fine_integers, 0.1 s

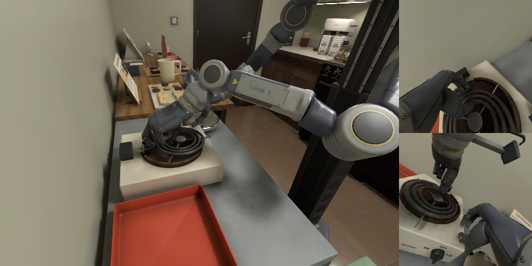R 525 -100 96, 40 -5 -92, 91 -13 40, 18, tips 15 31 124, 23 64 125, 6 64 125, -10 40 66, -21 39 60. L 637 0 105, 10 -17 -98, -99 0 -11, 32, tips 15 -24 124, 24 -71 126, 6 -71 125, -10 -42 56, -22 -42 51. Base. Camera 684 459 417, -28 -80 -53, -95 32 2
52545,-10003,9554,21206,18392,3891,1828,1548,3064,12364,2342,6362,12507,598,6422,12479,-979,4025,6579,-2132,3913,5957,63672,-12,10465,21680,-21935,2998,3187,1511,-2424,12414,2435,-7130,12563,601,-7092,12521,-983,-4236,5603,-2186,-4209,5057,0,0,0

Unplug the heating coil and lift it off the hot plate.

52440,-9986,9088,21231,18421,3764,4103,1435,869,12563,2347,6380,12512,596,6440,12487,-1016,4026,6577,-2054,3919,5925,63687,-14,10890,21683,-21945,3017,1697,1750,-5310,11421,2195,-5353,12070,531,-5538,11978,-1000,-4218,5595,-2136,-4168,5087,25,0,0
